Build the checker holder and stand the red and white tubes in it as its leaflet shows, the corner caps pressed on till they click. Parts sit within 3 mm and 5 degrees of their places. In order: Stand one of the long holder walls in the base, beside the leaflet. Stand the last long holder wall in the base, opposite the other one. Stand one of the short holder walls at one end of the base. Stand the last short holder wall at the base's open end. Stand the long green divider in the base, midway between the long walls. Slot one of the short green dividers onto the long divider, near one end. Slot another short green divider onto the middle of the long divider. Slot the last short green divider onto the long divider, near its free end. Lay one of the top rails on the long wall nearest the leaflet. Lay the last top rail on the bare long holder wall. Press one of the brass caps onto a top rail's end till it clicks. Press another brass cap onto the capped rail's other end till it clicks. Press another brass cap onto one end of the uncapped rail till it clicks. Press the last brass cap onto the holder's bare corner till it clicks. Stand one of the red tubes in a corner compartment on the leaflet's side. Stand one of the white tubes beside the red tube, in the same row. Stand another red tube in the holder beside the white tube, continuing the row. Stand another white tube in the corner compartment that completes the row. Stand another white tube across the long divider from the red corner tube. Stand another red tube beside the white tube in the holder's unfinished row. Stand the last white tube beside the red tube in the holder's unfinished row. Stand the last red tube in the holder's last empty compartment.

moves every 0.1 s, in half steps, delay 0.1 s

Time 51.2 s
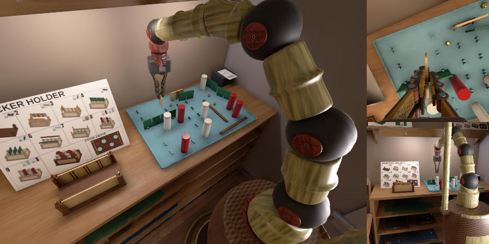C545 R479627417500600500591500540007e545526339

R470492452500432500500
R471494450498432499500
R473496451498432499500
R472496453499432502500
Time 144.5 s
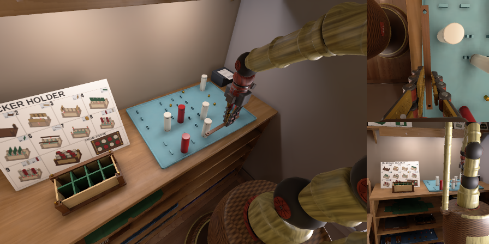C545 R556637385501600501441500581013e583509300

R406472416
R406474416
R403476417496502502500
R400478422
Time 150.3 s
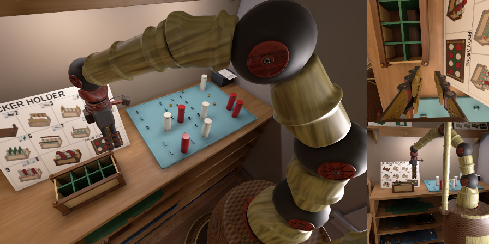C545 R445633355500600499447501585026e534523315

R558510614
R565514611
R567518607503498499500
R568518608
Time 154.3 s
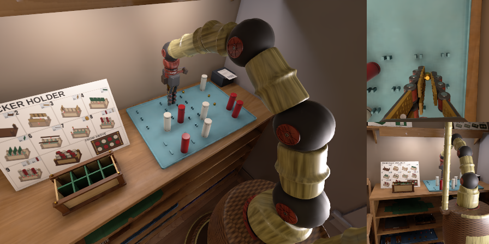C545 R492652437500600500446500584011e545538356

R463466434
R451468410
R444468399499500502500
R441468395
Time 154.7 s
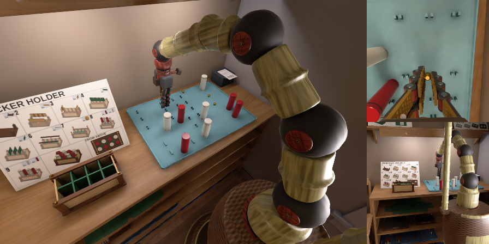C545 R481645419500600501446499584011e543531344

R443468396
R441470395
R441470395
R440472394
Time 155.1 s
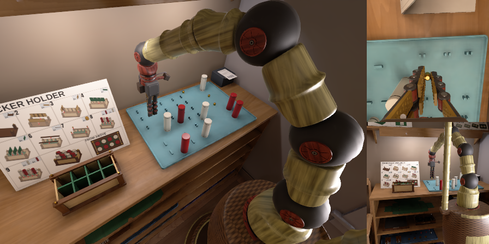C545 R470640399500600501446499584011e542527334

R436472397
R432476399
R430478402
R426482405
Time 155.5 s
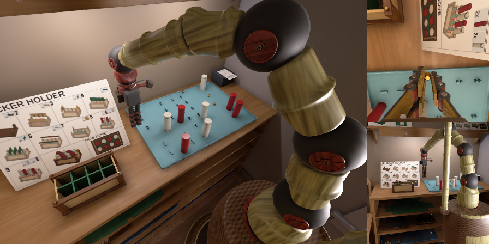C545 R453634373500600501446500584011e537524322

R421484406499500502500
R417488409
R416490410
R411494415
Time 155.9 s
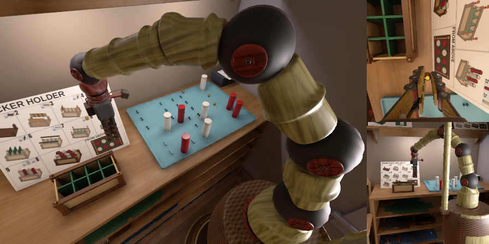C545 R435632353500600501446499584011e528527315

R410496416
R409496418
R411496419
R414498421
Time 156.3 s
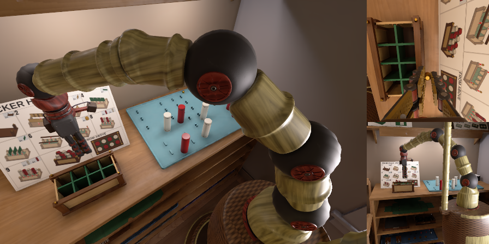C545 R417632337501600501446500584011e518532311

R422502428501502503500
R437506442
R452508455
R471510474
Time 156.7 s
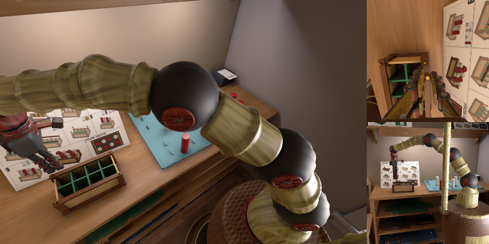C545 R400634321500600501447499585011e503544304

R488512488
R499506497
hold
hold
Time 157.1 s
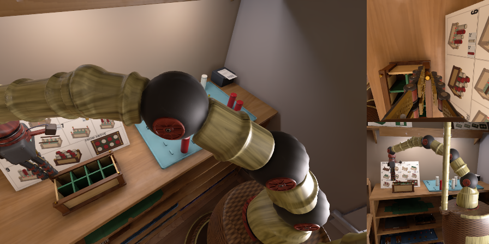C545 R398636320500600501447499585011e502545304

hold
R503498499
R504500498
R504504498
R504502498
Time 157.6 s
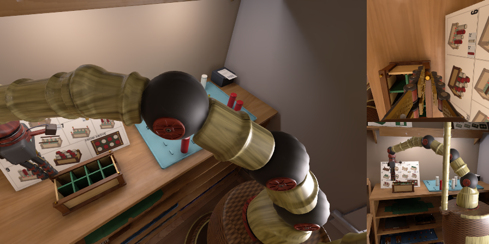C545 R398637319500600501447499585011e502545304

R503502499
R503502499
R503504499
R503502499
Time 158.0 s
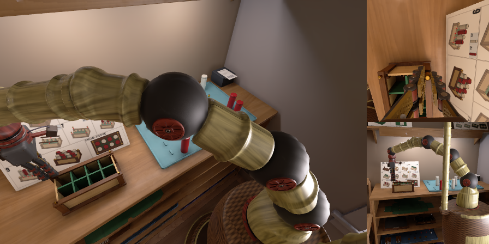C545 R398638319500600501447499585011e501546304

hold
hold
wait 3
R505494499
hold
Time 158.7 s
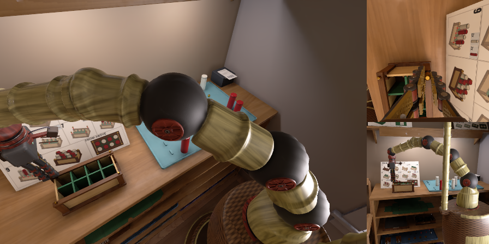C545 R398639319500600501447499585011e501546304

hold
hold
R503500499
R503504499
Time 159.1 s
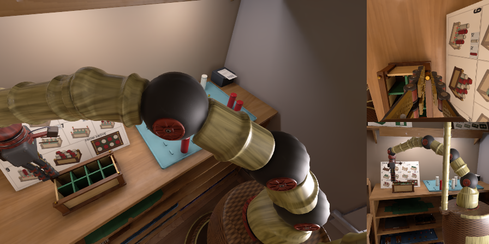C545 R398639319500600501447499585011e501546304

R503508499
R503508499
R503508499
hold
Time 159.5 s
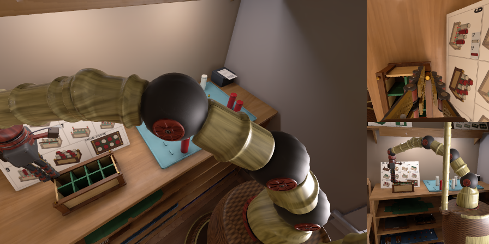C545 R398640319499600501447499585011e501546304

R503504499
R505498499
R505494499
R505492499
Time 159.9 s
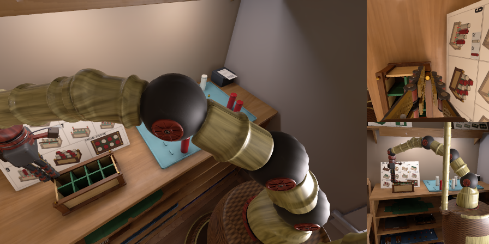C545 R398640319500600501447499585011e501546304

hold
R505490499
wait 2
R505496499
hold
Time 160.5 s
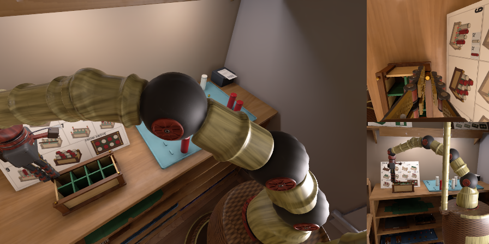C545 R398640319500600501447499585011e502546304

hold
hold
R504494500500500500512
hold
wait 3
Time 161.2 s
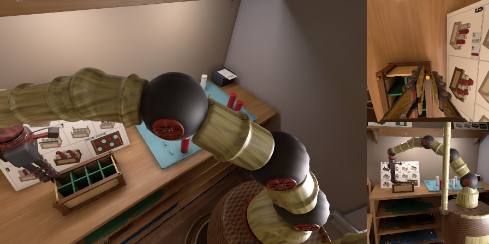C545 R399639319500600501447499585021e502546304

R501498498
R501492498500500500503
R503474499
R510462503
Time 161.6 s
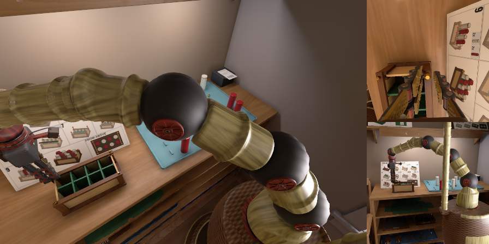C545 R398639319500600501447499585026e502546304

R523464516
R542474534
R564480557
R582484574
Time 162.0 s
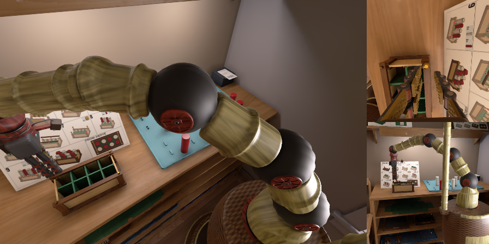C545 R404633325499600501447499585026e509539307

R593488583
R598490586
R597490588
R597492588
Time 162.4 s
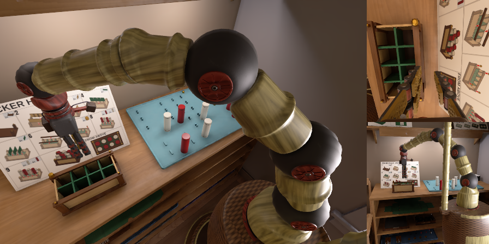C545 R424631344499600500447499585026e523529313

R597492588
R597492588
R597490588
R597490588
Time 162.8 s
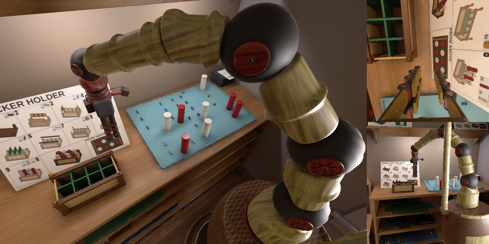C545 R445630363499600500447499585026e536523319

R597492588
R597492588501498498500
R598490589
R598490589
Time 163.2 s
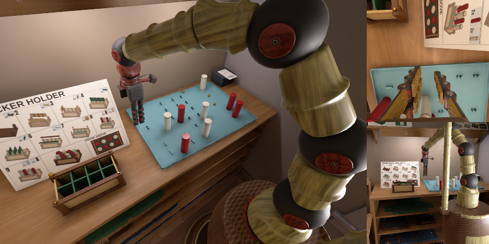C545 R465629383499600500446500584026e546520324

R597492588
R597492588
R596492590
R597492591
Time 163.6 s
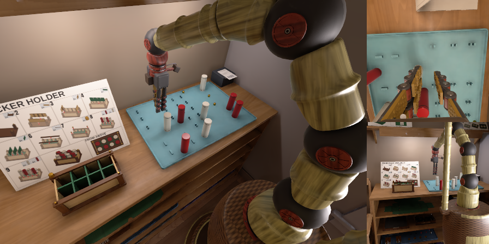C545 R486628403499600500446500584026e554520330

R598492589
R600496585
R604504580
R607514575501500498500
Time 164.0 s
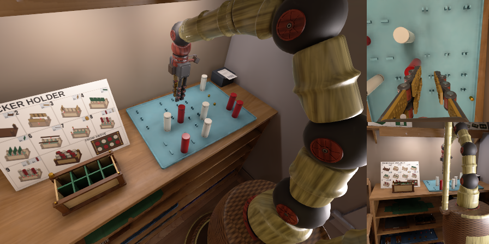C545 R507628422499600499446500584026e560521338

R610522570
R612532562
R611542552
R610550542502500497500
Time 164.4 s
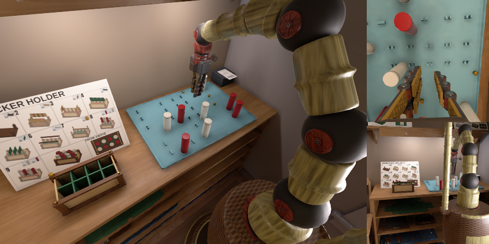C545 R531634436499600499446500584026e567524346

R605556535
R594552530
R576544524
R555536517
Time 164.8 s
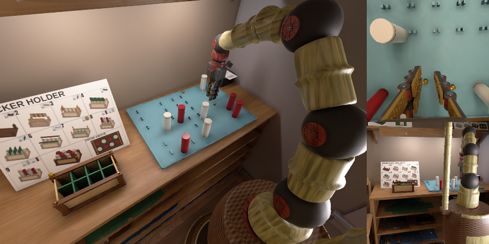C545 R552646444499600499446500584026e574528353

R533526508
R514516504
R503506499
hold
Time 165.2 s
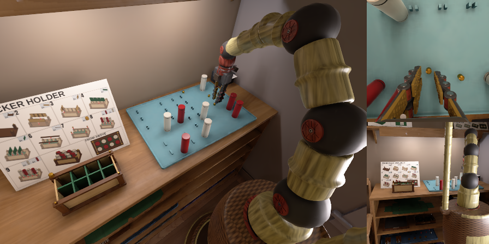C545 R559651446500600500446500584026e575530356

hold
R501496498
hold
hold
R497498498
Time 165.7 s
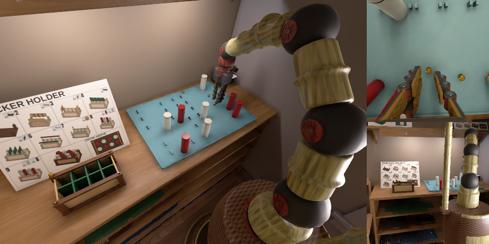C545 R559652446500600500446500584026e575530356

hold
hold
hold
R498512499
R498528499
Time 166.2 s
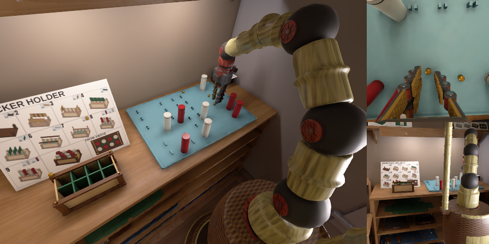C545 R558652446500600500446500584026e575530356

R498532499
R498522499500500500474
R499510497
hold
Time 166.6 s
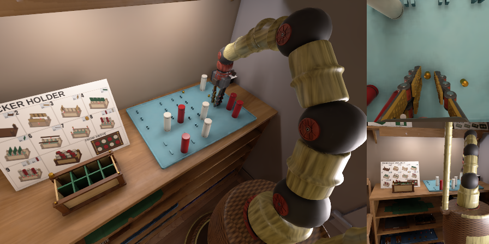C545 R558659447500600500446500584026e574533359

hold
hold
hold
hold
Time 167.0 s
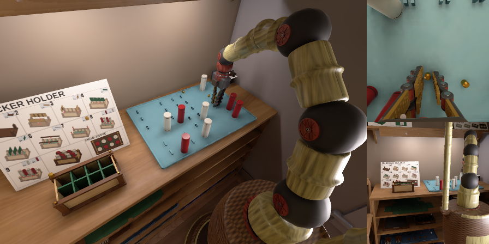C545 R558659447500600500446500584012e574533359

hold
hold
hold
R501494498
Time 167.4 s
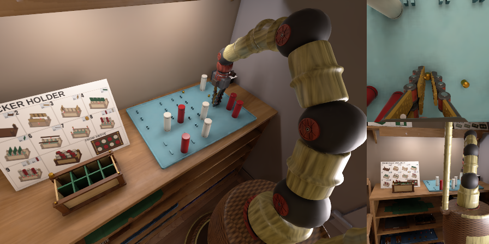C545 R558659447500600500446500584011e574533359

R501480498
R499460497
R493432491
R486412485
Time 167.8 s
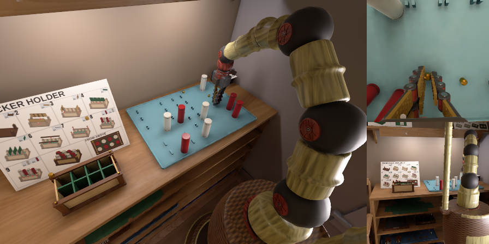C545 R558653446500600500446500584011e575530355

R470406473
R451416457
R430432442
R416446429
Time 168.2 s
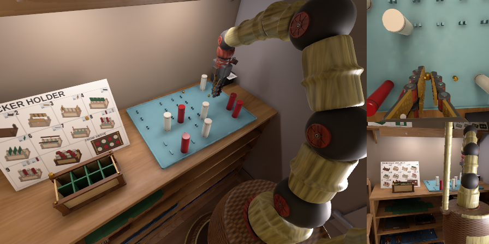C545 R550635439500600500446500584011e573522344

R407462421
R403472417
R401484416
R401490416
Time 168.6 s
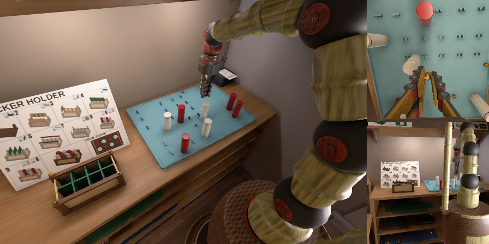C545 R529627422501600501446500584011e568517331

R403496417
R403500417
R402504414
R401506416
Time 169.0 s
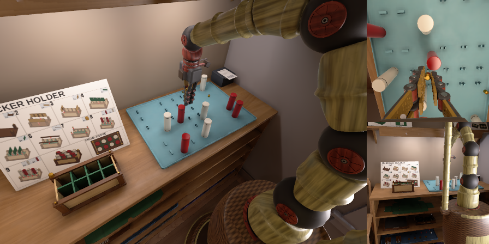C545 R508627404501600501446500584011e562515324

R403504417
R403504417
R403504417500500504500
R403506417
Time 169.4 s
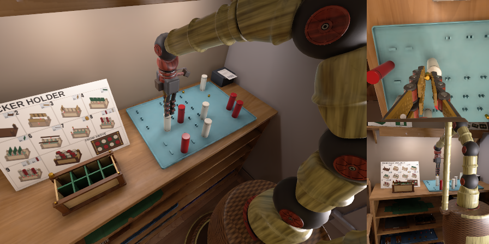C545 R486629386501600501446500584011e556516319

R403506417
R401504416
R401504416
R403504417
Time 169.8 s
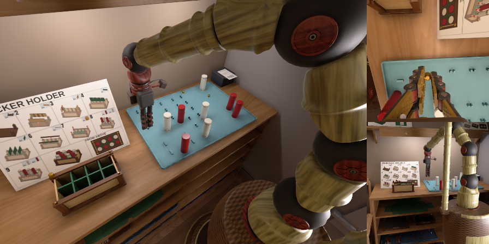C545 R465630367501600501446499584011e546518315

R407506421499502502500
R414508426
R427512438
R444514453
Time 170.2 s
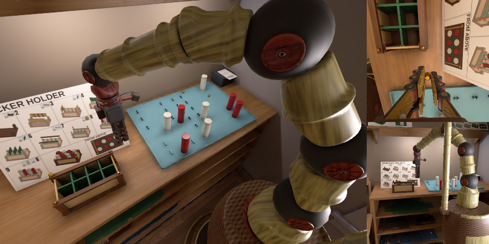C545 R445632350501600501447500585011e534523312

R468514472
R486514485
R496508495
hold
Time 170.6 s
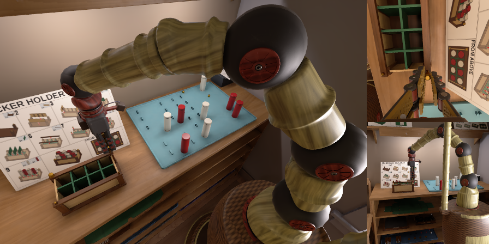C545 R439636345500600501447500585011e531525311

hold
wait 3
R505496499
hold
hold
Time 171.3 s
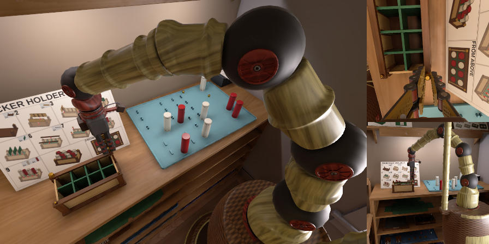C545 R439636345500600501447499585011e531525311

hold
hold
R500500500
R500502500
R501502498
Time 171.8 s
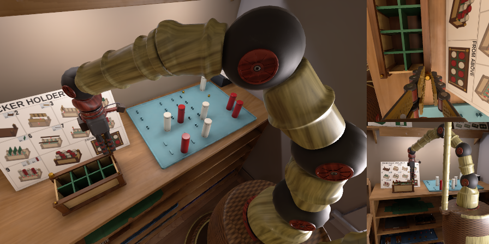C545 R439637345500600501447500585011e530525312

R503502499
R503504499
R503504499
R503502499
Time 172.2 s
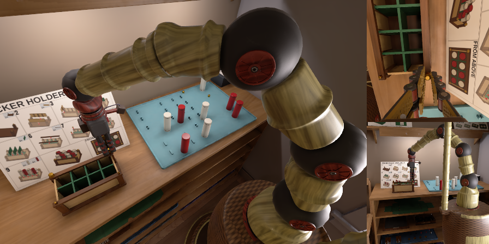C545 R439638345500600501447500585011e530525312

hold
hold
hold
R503500499
R503504499
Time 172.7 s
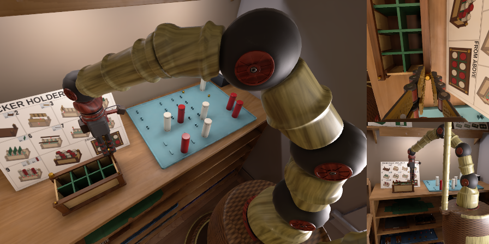C545 R439639345500600501447499585011e530525312

R503508499
R503510499
hold
R503510499
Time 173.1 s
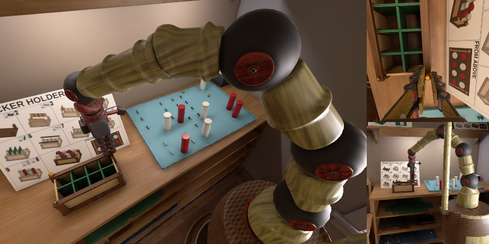C545 R439639345500600501447499585011e529526312

R503504499
R503500499
R503496499
R503494499
hold
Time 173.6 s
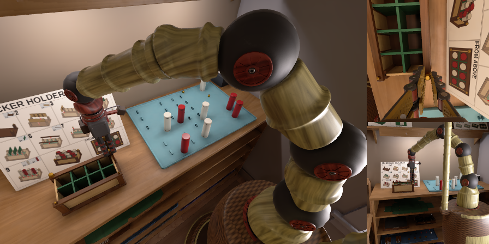C545 R439639345500600501447500585011e529526312

hold
R503494499500500500512
hold
hold
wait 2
